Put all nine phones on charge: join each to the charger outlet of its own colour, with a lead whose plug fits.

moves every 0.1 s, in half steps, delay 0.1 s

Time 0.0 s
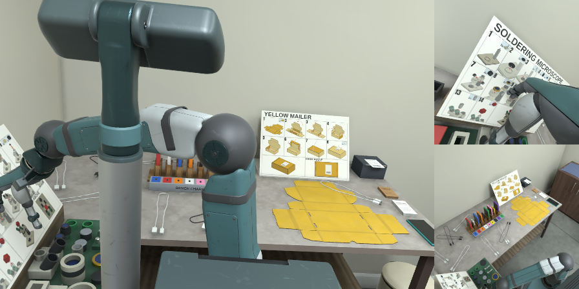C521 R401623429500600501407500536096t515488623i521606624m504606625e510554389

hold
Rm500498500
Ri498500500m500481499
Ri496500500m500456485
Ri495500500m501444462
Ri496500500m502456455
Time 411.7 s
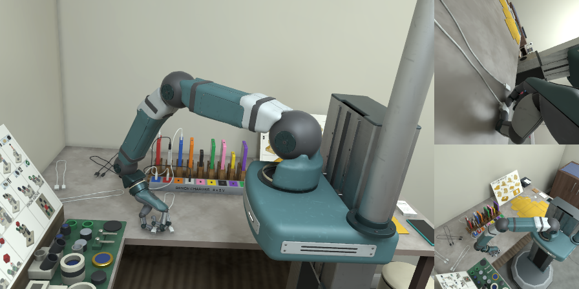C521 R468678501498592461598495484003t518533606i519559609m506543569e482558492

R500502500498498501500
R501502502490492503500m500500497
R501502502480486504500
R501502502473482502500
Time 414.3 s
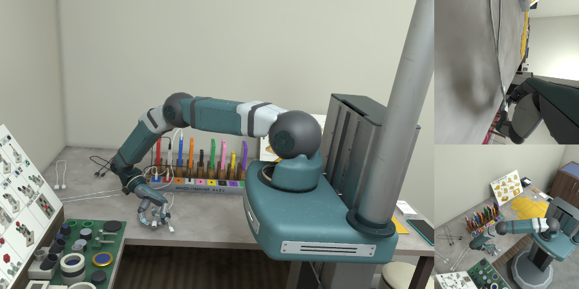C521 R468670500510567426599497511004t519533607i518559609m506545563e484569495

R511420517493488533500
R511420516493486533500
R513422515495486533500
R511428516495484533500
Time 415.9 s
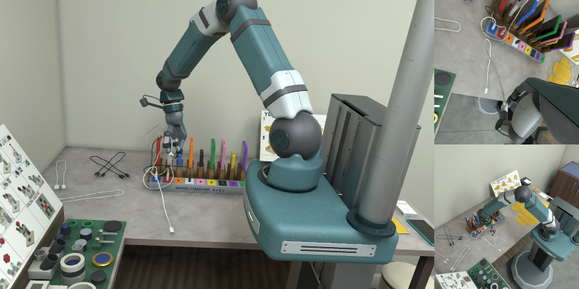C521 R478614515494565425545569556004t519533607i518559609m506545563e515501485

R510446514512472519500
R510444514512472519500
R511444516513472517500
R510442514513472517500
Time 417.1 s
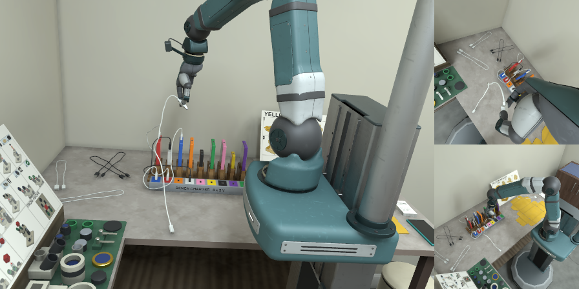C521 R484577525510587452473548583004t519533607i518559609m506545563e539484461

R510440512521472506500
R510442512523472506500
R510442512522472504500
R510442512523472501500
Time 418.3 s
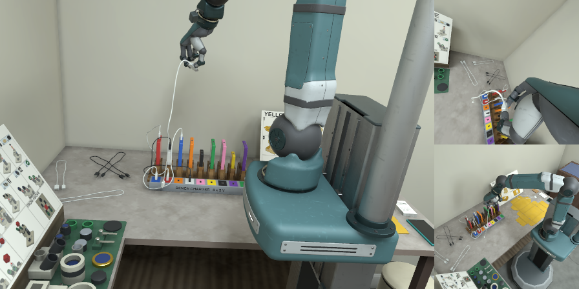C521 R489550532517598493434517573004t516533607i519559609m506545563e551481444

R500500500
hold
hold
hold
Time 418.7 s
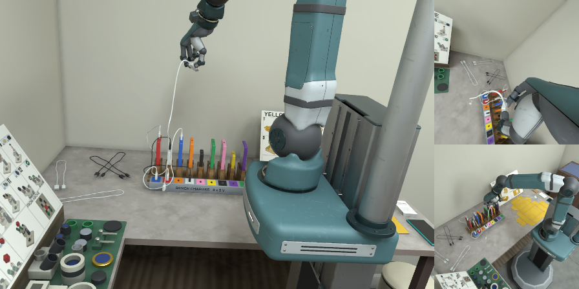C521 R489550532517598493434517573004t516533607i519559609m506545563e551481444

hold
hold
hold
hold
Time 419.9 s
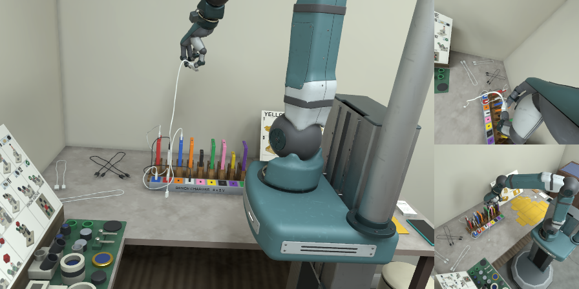C521 R489550532517598493434517573004t516533607i519559609m506545563e551481444

hold
hold
hold
hold
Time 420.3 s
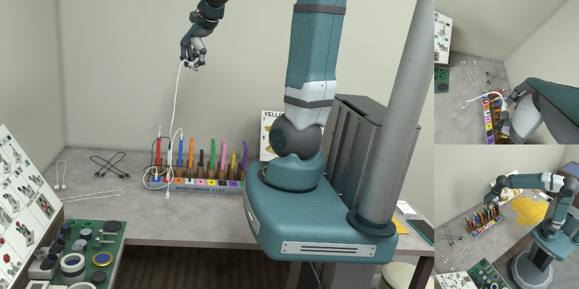C521 R489550532517598493434517573004t516533607i519559609m506545563e551481444

hold
hold
hold
hold
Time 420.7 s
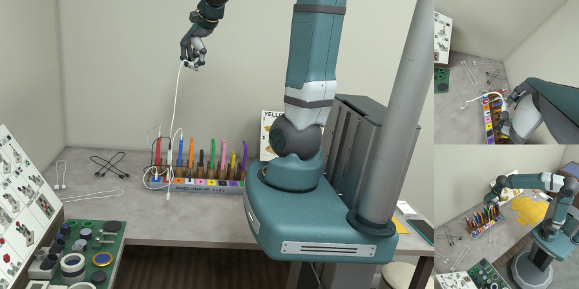C521 R489550532517598493434517573004t516533607i519559609m506545563e551481444

hold
hold
hold
hold
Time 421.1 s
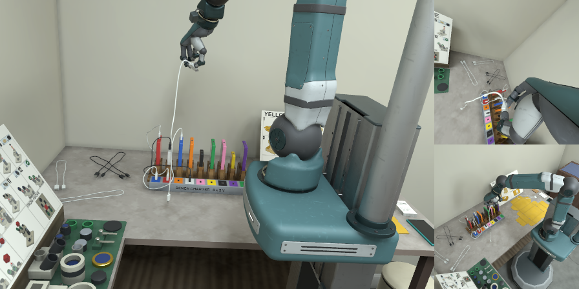C521 R489550532517598493434517573004t516533607i519559609m506545563e551481444

hold
hold
hold
hold
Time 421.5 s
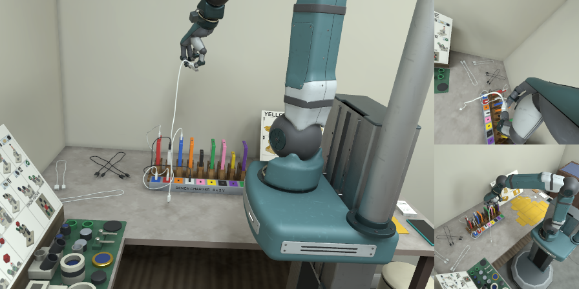C521 R489550532517598493434517573004t516533607i519559609m506545563e551481444

hold
hold
hold
Rt505526481i506473477
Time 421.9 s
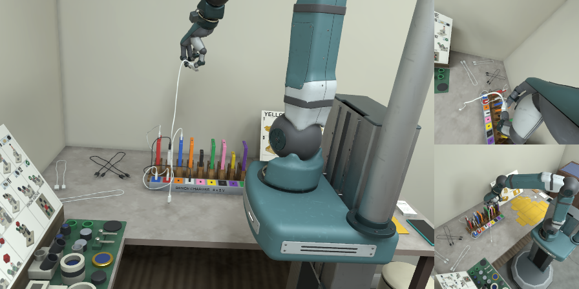C521 R489550532517598493434517573004t516533607i519559609m506545563e551481444

hold
hold
hold
hold
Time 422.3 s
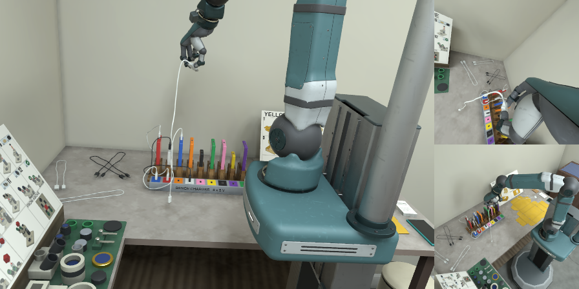C521 R489550532517598493434517573004t518533607i519559609m506545563e551481444

hold
hold
hold
hold
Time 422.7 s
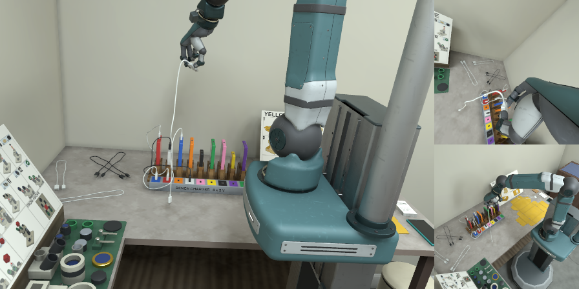C521 R489550532517598493434517573004t518533607i519559609m506545563e551481444

B499500500
B492500500
B480500500
B467500500
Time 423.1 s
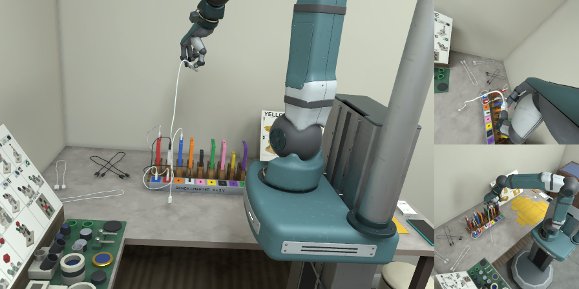C521 R490550532518598493434517573004t519533607i519559609m506545563e552481444

R508498500501500502500 B455500500
B446500500
B441500500
B439500499
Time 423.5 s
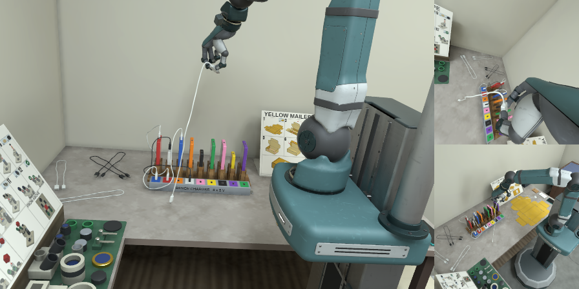C521 R509550533517598493434517573004t519533607i519559609m506545563e570481445

B439500499
B443500500
B450500500
B460500500
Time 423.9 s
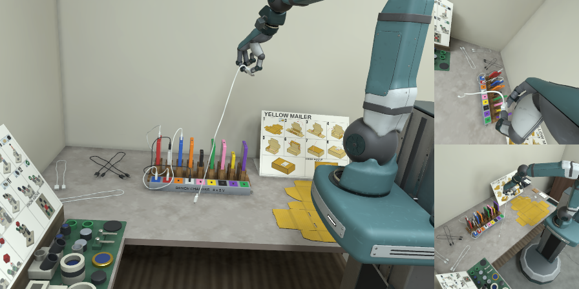C521 R536550535517598493434516573004t519533607i519559609m506545563e597481447

B471500500
B485500500
hold
hold
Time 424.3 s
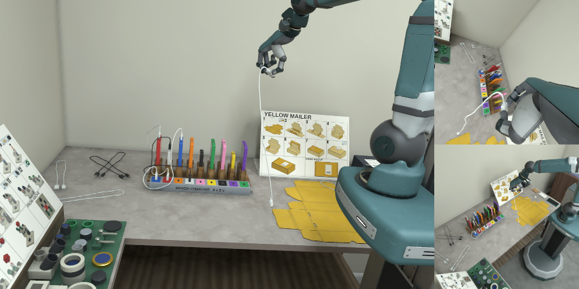C521 R549550536517598493434516573004t519533607i519559609m506545563e610481447

hold
hold
hold
hold
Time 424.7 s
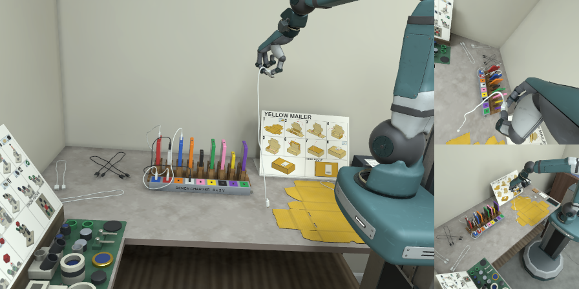C521 R549550536517598493434516573004t519533607i519559609m506545563e610481448

hold
hold
hold
hold
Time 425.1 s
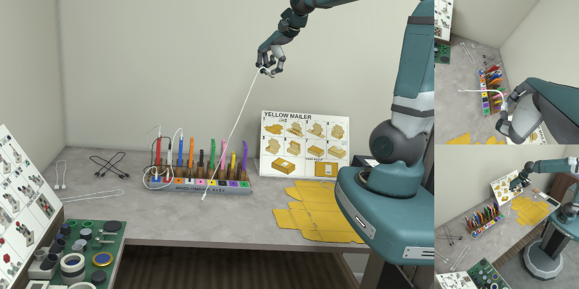C521 R548550536517598493434516573004t519533607i519559609m506545563e610481447

R490530480494496495500
R481562464489490493500
R471582471498490499500
R461592487509490508500
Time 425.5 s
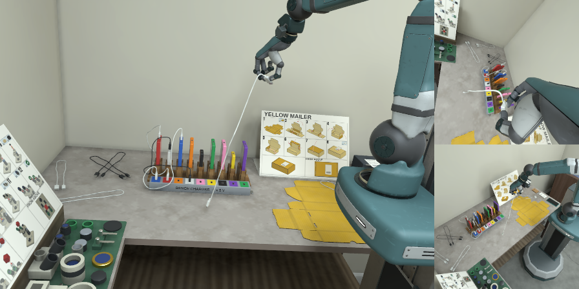C521 R547557532520597490432521570004t519533607i519559609m506545563e609481449

R458596492514490513500
R456596492514490513500
R449592498512490511500
R441588505509490508500
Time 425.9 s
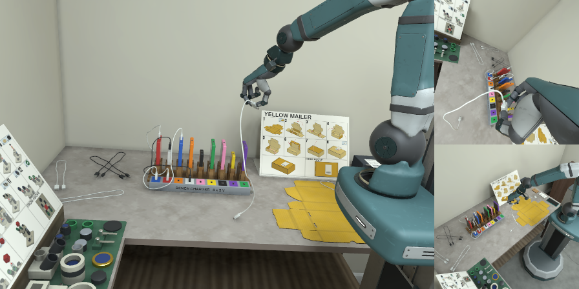C521 R538577530514599500426511566004t519533607i519559609m506545563e604481454

R434584509504490505500
R428580511501490502500
R428578509501490502500
R427578507501490502500
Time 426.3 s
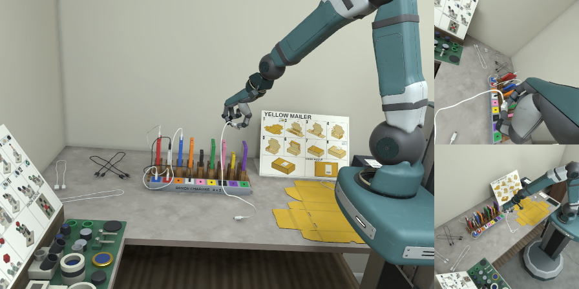C521 R524596532511599504421507561004t519533607i519559609m506545563e591485467

R426576505501490502500
R425578507501492502500
R429580513499498504500
R435582519500502508500
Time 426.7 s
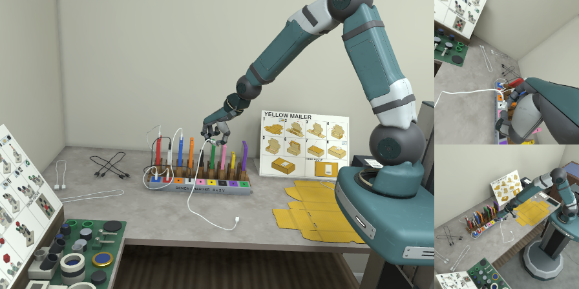C521 R509613534511599504417507555004t519533607i519559609m506545563e575495478

R441582528499508511500
R446582535497512511500
R446584537497514511500
R447584539498514513500
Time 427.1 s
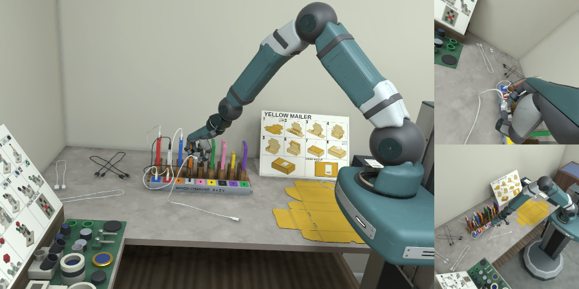C521 R496631540505600502420503559004t519533607i519559609m506545563e562510488

R449584538498514513500
R449584538498514513500
R449584540496514514500t501526481
R452578541496518514500
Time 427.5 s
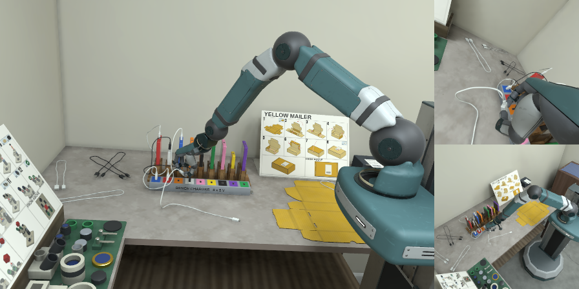C521 R485650548497600499426498567004t519533607i519559609m506545563e552529496

R466556541493522519500
R482532539492528521500
R496514535490528522500
R501504533489528520500
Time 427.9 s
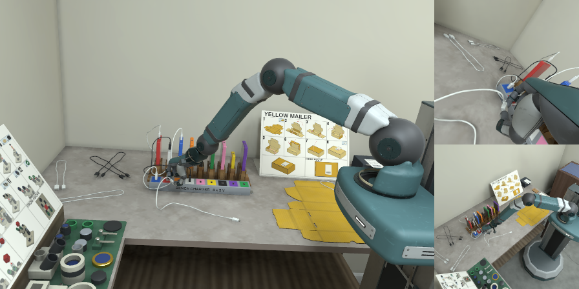C521 R477662556484599495439494579004t517533607i518559609m506545563e548545501

R503500532489528520500
R505500530490528522500
R507502529490528522500
R507502531490528522500
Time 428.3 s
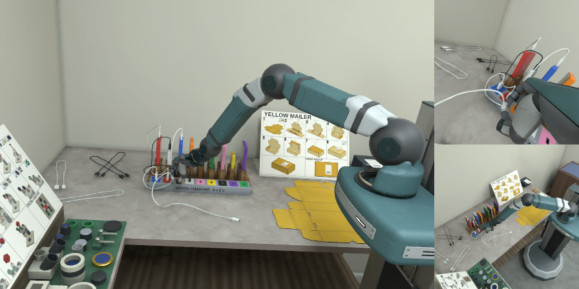C521 R476663563468594492458493590004t517533607i518559609m506545563e549548504

R507500529490526522500
R507502529489526520500
R507502531488526522500
R507500529488526522500t504528480i506472478
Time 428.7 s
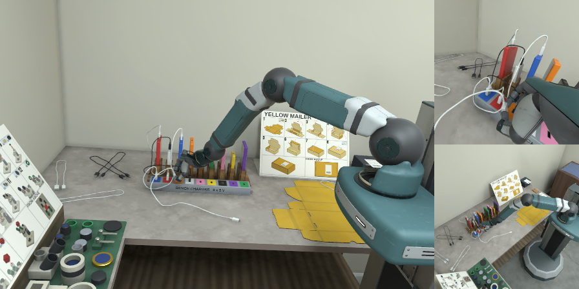C521 R477663569451587492478496597004t517533607i518559609m506545563e551552506

R508502529488526522500
R508502527490524522500
R505500517494514514500
R502500508
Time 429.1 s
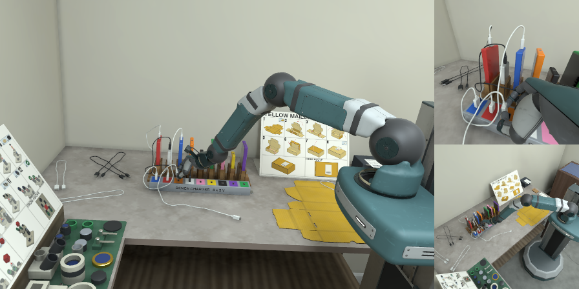C521 R478663575436577496497503600004t517533607i518559610m506545563e553555508

hold
hold
hold
R502502499500496492500
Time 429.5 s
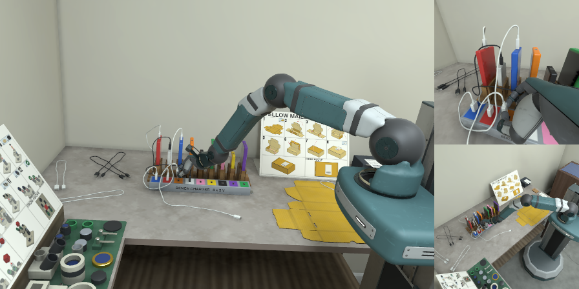C521 R478663576434575496499504600003t517533607i518559610m506545563e553556509

R502506501500492487500
R501508502502494491500
R500512500
R499512498
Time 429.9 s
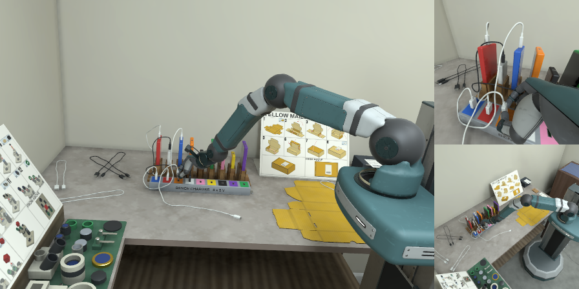C521 R479664577439579494496504600003t517533607i518559610m506545563e553556509

R500512500
R500508500
hold
hold
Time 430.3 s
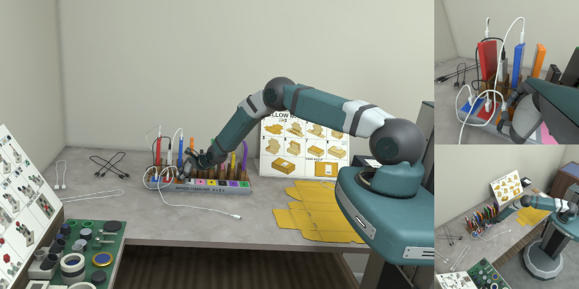C521 R479666577439579495495503600003t517533607i518559610m506545563e553558509

R502506499499498496500
R502506499500496492500
R504506501
R506506500
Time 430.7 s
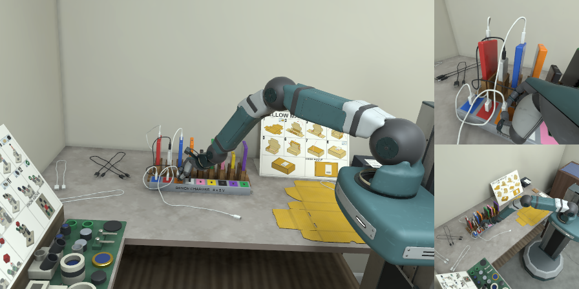C521 R479666577441581494494504600004t517533607i518559610m506545563e553558509

R508506500
R508506500
R506506500499500498500
R502506501501498498500
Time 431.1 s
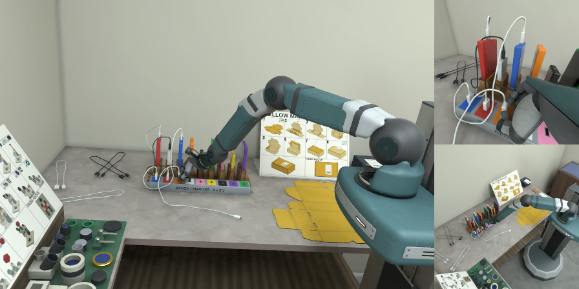C521 R480666577442581494494503600004t517533607i519559610m506545563e553557509

R501506502506496498500
R501508504508494498500
R501508502510494499500
R502508499508494500500
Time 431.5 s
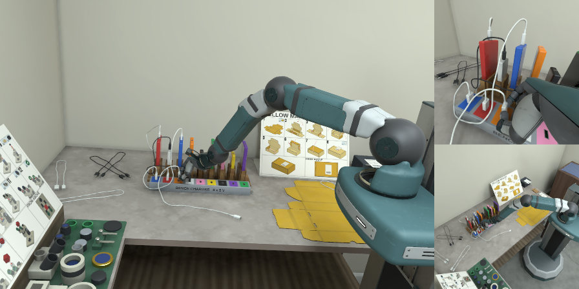C521 R480666577443582495491500600004t518533607i519559610m506545563e553558510

R501508496
R500508494
R501508496500500500500
hold
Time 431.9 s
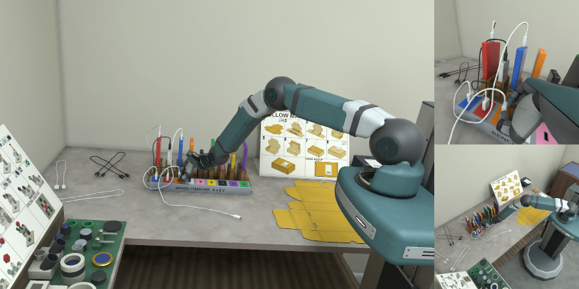C521 R480666577443582497489496599004t518533607i519559610m506545562e553558510

hold
R499510498499502502500t504529479i506471476
R499512498498504507500
R499514498500500500500
